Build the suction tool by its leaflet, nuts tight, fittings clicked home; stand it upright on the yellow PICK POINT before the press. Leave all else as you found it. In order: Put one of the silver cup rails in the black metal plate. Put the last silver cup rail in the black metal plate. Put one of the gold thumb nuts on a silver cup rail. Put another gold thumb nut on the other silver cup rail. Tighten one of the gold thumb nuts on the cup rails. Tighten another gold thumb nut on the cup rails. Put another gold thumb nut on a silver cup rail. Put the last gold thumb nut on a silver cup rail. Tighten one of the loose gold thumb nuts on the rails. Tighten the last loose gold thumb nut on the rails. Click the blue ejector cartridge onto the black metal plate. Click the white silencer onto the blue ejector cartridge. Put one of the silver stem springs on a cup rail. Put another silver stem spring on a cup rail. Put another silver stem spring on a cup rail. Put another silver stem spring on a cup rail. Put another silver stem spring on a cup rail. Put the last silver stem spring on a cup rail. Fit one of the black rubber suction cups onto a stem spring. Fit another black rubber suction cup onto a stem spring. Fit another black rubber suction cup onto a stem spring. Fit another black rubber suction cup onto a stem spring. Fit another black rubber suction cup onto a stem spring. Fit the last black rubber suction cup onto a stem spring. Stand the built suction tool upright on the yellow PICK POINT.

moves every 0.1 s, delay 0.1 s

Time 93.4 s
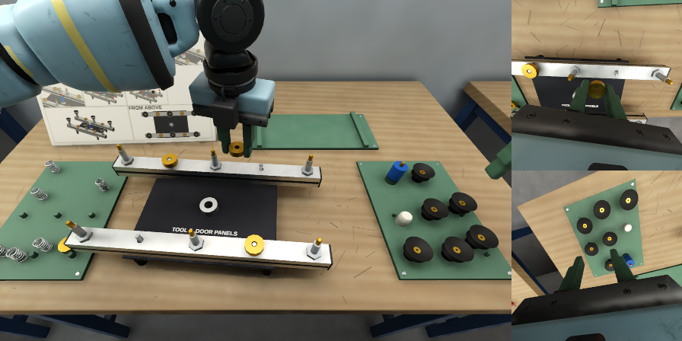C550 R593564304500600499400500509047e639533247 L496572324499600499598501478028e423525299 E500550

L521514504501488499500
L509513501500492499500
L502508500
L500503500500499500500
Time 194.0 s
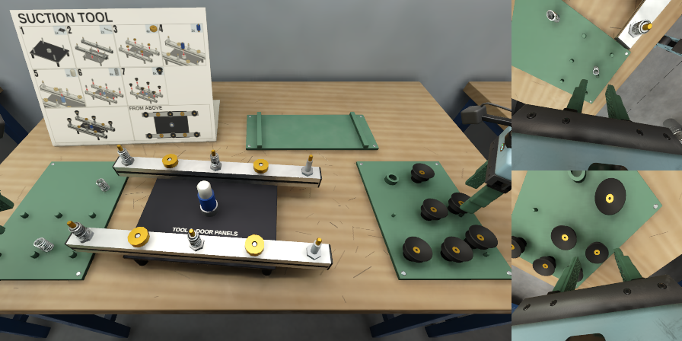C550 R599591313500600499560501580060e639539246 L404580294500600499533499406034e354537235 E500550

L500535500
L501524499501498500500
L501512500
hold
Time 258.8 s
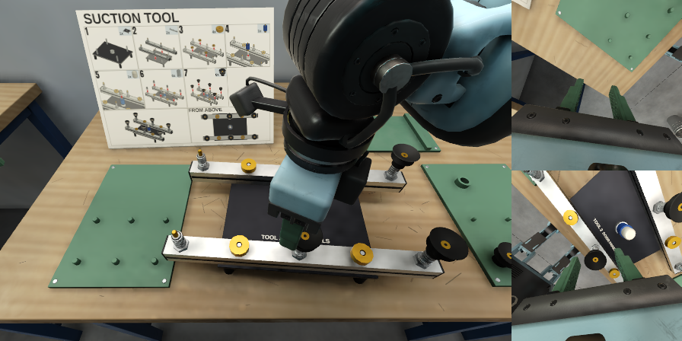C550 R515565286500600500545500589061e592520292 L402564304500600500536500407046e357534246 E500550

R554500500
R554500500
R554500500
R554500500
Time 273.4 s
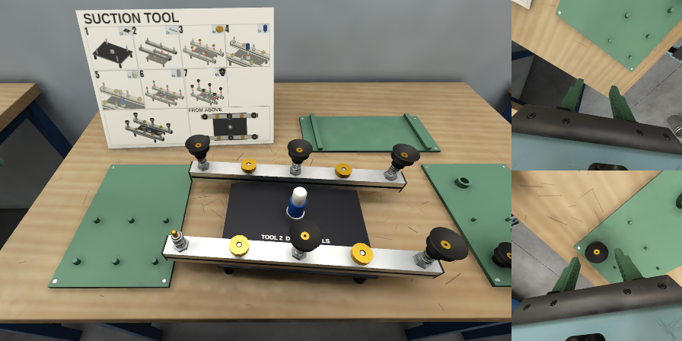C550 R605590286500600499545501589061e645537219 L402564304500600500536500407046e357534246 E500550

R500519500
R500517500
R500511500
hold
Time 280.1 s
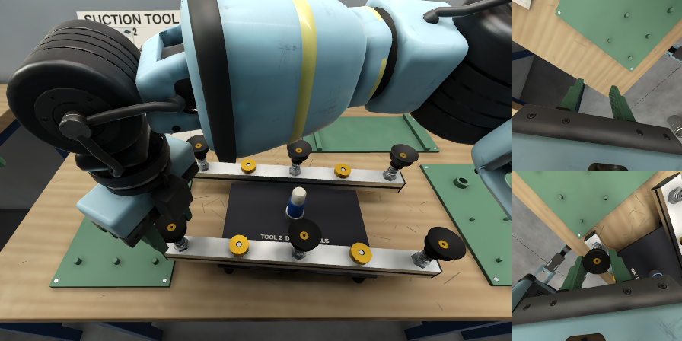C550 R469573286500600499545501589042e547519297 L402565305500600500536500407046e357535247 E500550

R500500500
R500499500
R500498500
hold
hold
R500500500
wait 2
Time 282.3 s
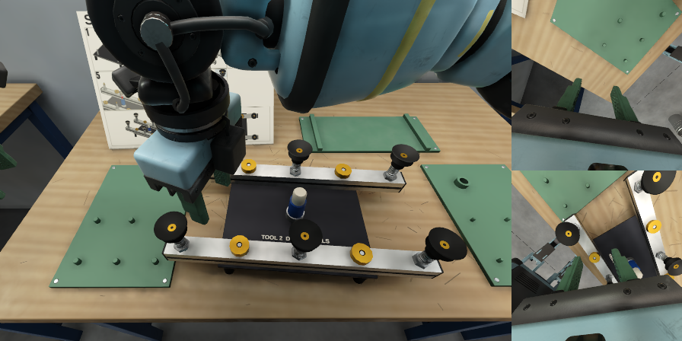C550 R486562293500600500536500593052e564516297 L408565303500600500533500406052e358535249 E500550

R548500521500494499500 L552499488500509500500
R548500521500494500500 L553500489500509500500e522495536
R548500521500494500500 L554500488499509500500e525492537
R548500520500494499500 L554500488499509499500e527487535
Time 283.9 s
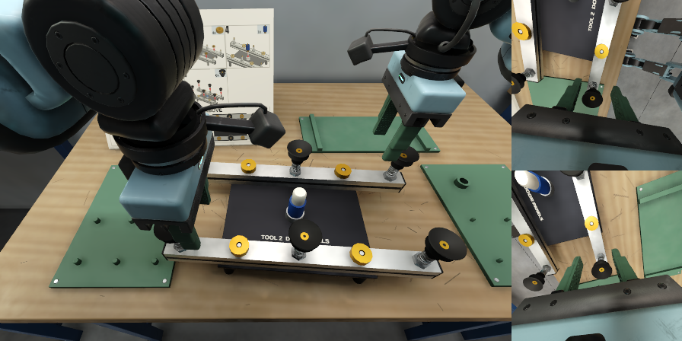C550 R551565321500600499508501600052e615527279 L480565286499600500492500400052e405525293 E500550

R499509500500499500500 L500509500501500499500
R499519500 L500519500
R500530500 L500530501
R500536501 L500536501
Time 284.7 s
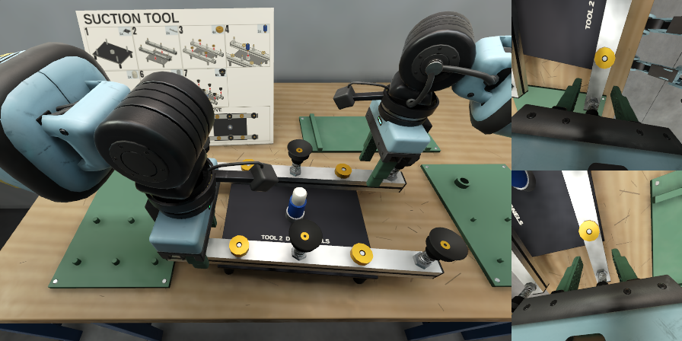C550 R551583321500600499508501600052e616535279 L480583286500600500492500400052e403535294 E500550

R500509500 L500509500
hold
hold
R500500500500500500460 L500500500500500500460
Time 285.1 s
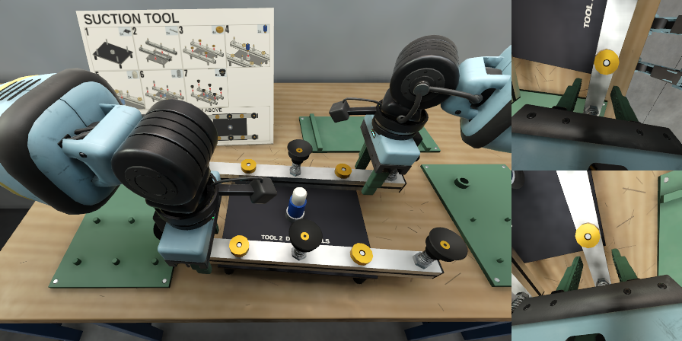C550 R551588321500600499508501600052e616537279 L480588287500600501492501400052e403538294 E500550

R500500500500500500460 L500500500500500500460
R500500500500500500460 L500500500500500500460
R500500500500500500465 L500500500500500500468
hold
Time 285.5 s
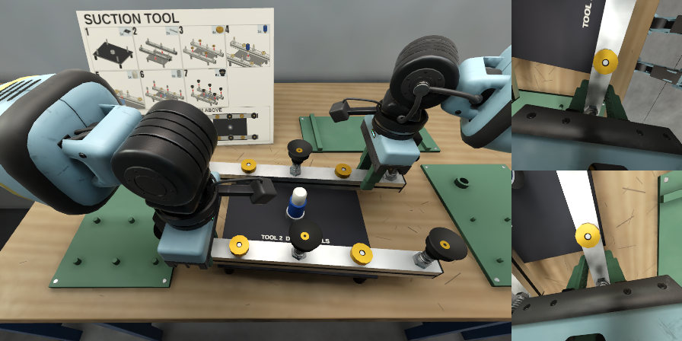C550 R551588321500600499508501600030e616537279 L480588286500600500492500400030e403538294 E500550

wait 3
R500492500 L500493501
R499486500 L499486501
R492480500500499500500 L493481499500498500500
R483481500501498500500 L486482496
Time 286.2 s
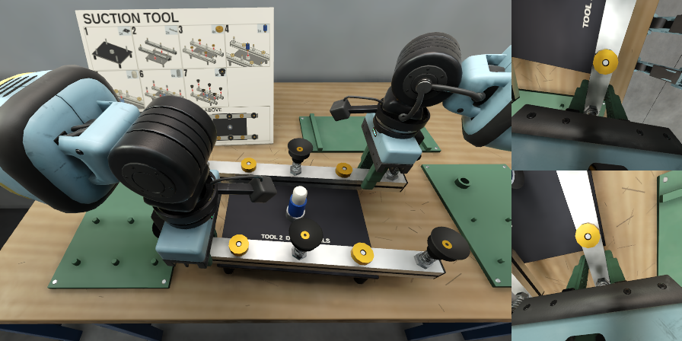C550 R550586320500600499508501600030e616536278 L480586286500600500492500400030e403537293 E500550

R474482501501497500500 L478483494501496500500
R469486502501496500500 L474487493500496500500
R470491501500496500500 L474492494500496500500
R474495500500497500500 L478495494500497500500
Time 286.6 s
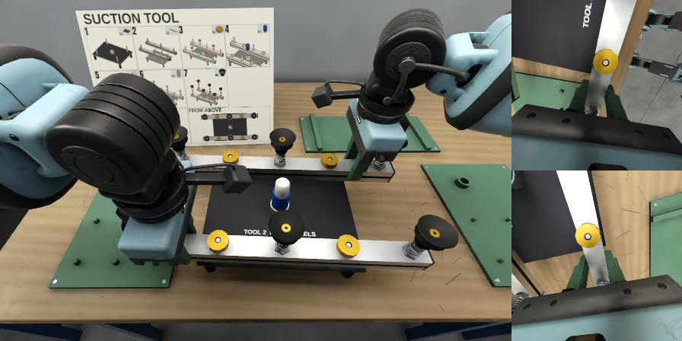C550 R539581321500600499503501600030e607534286 L470581284500600500496500400030e392535288 E500550

R481495500500497500500 L484495495500497500500
R487495500 L489495496
R493495500
hold
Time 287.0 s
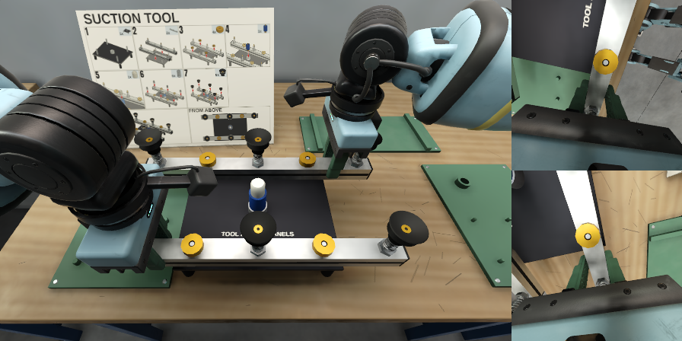C550 R531581322500600499500501600030e602534289 L464580283500600500499500400030e387535284 E500550

L500496499
hold
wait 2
R500495498
hold
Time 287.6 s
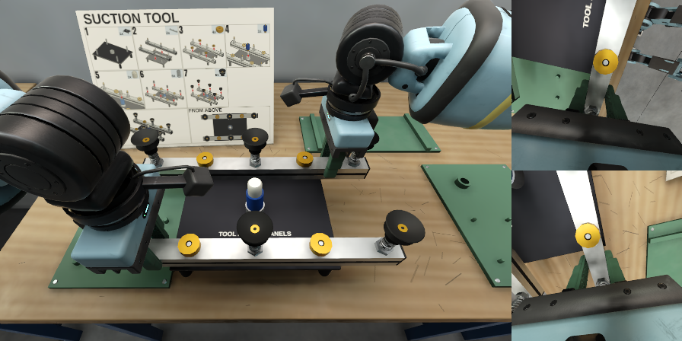C550 R531580322500600499500501600030e601534289 L464580283500600500499500400030e386535284 E500550

R500495498 L500496498
hold
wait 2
B499500499
B495500496
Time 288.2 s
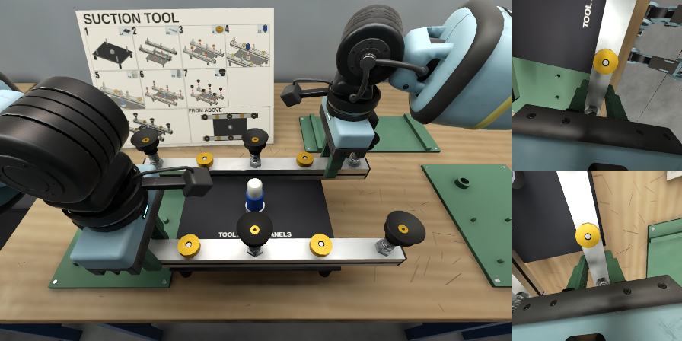C550 R531580322500600499500501600030e602534289 L464580282501600500499500400030e386535284 E500550

B490500491
B485500486
B480500481
B475501477
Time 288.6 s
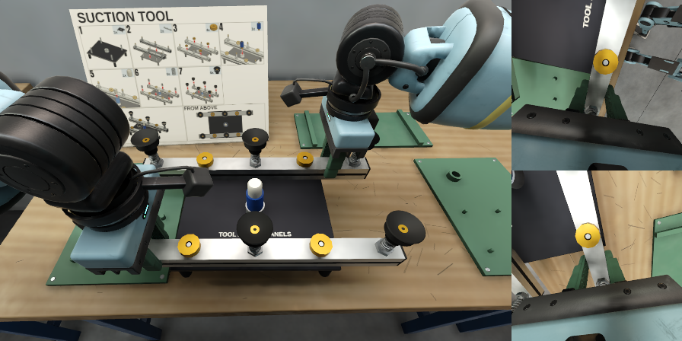C550 R531580322500600499500501600030e602534288 L464580282501600500499500400030e386535284 E500550

B470501472
B465501468
L500495498 B461501464
B457502460
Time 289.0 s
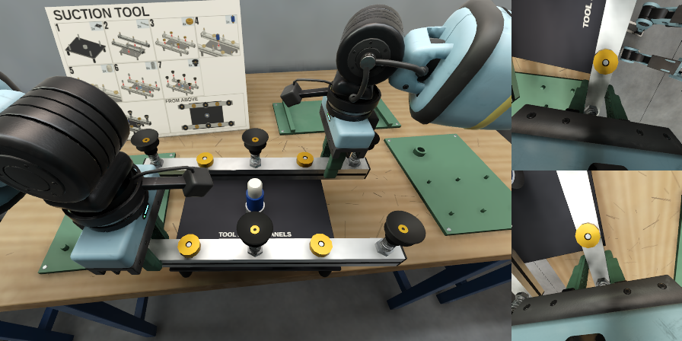C550 R531580321500600499500501600030e602534288 L464580282501600500499500400030e386535284 E500550

B453502455
L499496498500499500500 B448502452
B445502449
L500495498 B442503446
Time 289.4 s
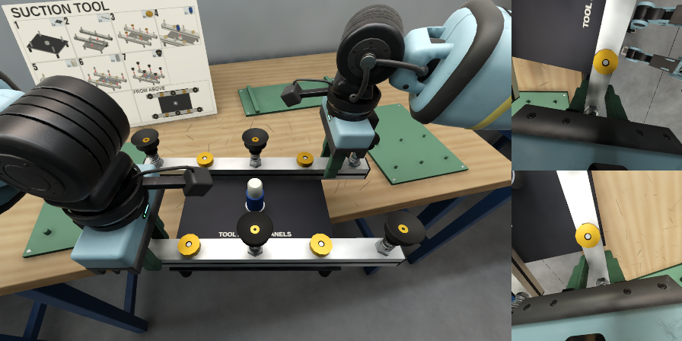C550 R531580321500600499500501600030e602534288 L464580282500600500499500400030e386535284 E500550

B439504442
B435504440
B433504438
B431504435
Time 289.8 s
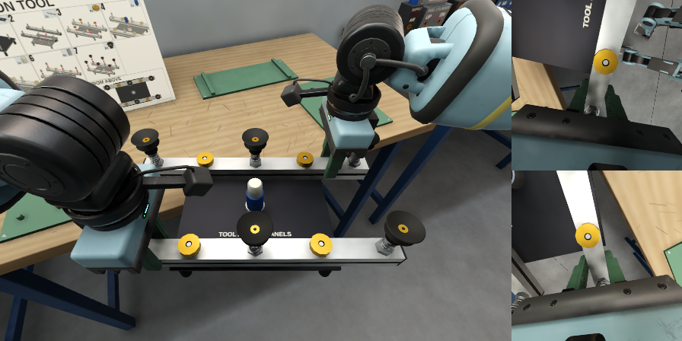C550 R531580322500600499500501600030e601534288 L464580282500600500499500400030e386535284 E500550

B430504434
B428504433
B426505431
B425505430
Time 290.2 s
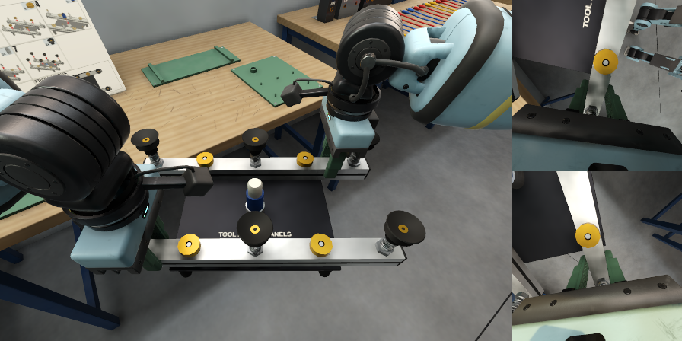C550 R531580322500600499500501600030e604534282 L464580282500600500499500400030e388535283 E500550

B425505430
B426505431
B426505430
B426505430
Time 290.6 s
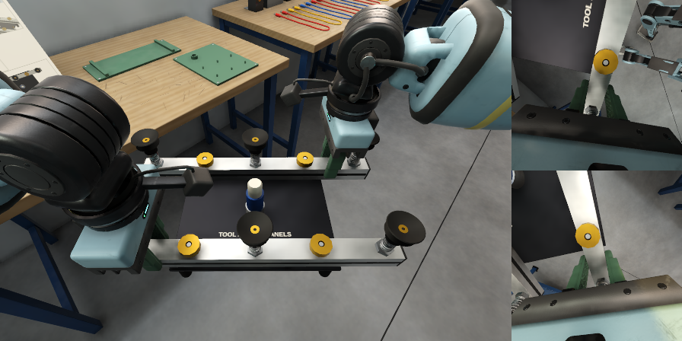C550 R531580322500600499500501600030e601534289 L464580282500600500499500400030e386535284 E500550

B426504431
B428504433
B430504435
B432504436
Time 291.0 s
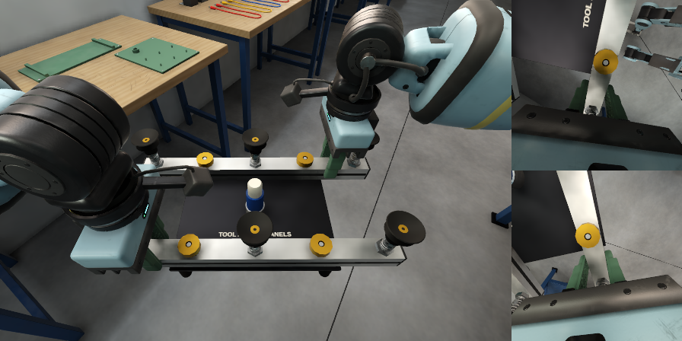C550 R531580322500600499500501600030e601534289 L464580282500600500499500400030e386535284 E500550

B434504439
B436504440
B440503443
B443502446
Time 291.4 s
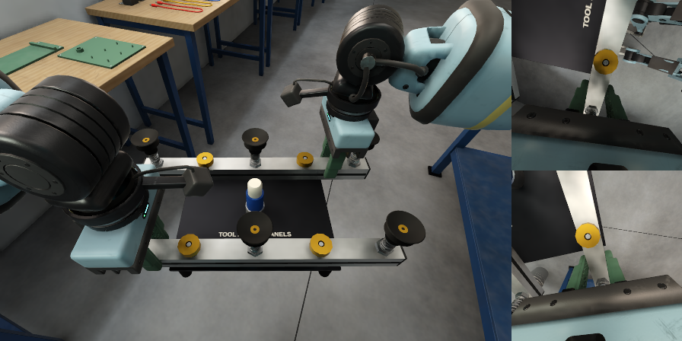C550 R531580322500600499500501600030e601534289 L464580282500600500499500400030e386535284 E500550

B446502450
B449502453
B453502457
B458502461
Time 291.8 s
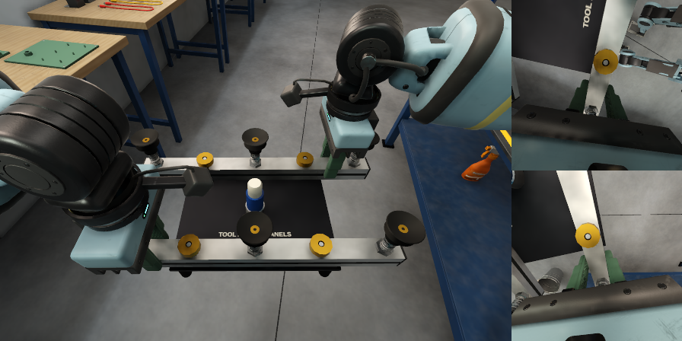C550 R531580322500600499500501600030e603534285 L464580282500600500499500400030e388535284 E500550

B463501465
B467501469
B472501473
B477500478
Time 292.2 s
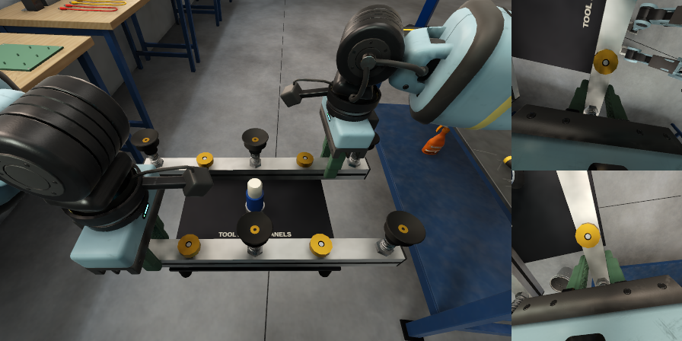C550 R531580322500600499500501600030e602534289 L464580282500600500499500400030e386535284 E500550

B482500483
B486500488
B491500492
hold
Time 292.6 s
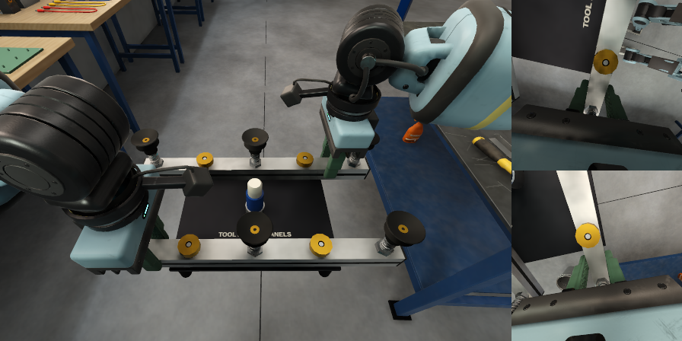C550 R531580322500600499500501600030e601534289 L464580282500600500499500400030e386535284 E500550

hold
hold
hold
hold
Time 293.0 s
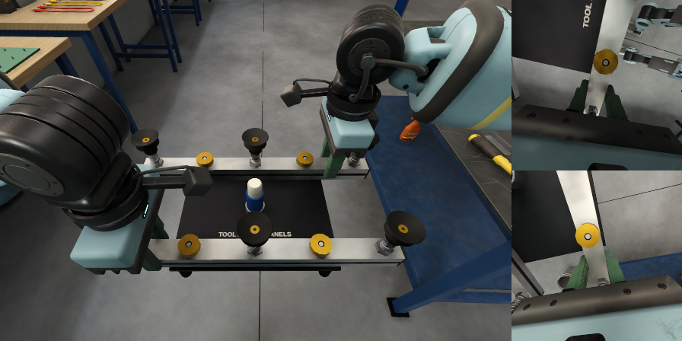C550 R531580322500600499500501600030e602534288 L464580282500600500499500400030e386535284 E500550

hold
L500496499
hold
hold
E499498
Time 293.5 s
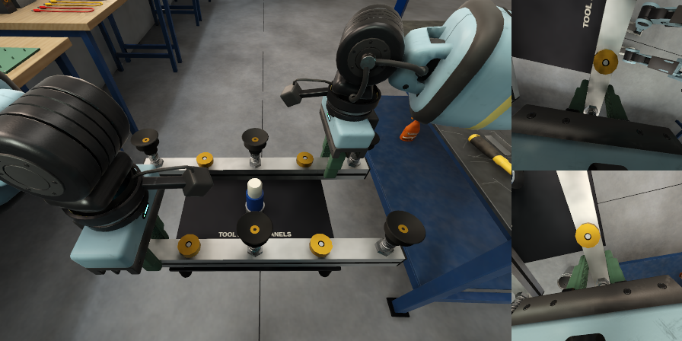C550 R531580322500600499500501600030e602534289 L464580282500600500499500400030e386535284 E500550

E489485
E474467
E464455
E468461
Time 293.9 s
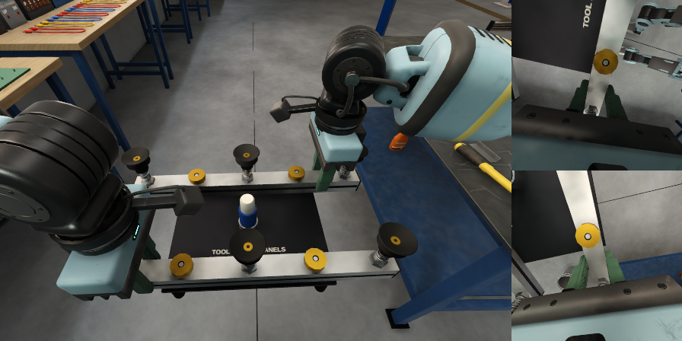C544 R524583322500600499492501600030e596536295 L460582278500600500508500400030e382537273 E495544

hold
hold
hold
hold
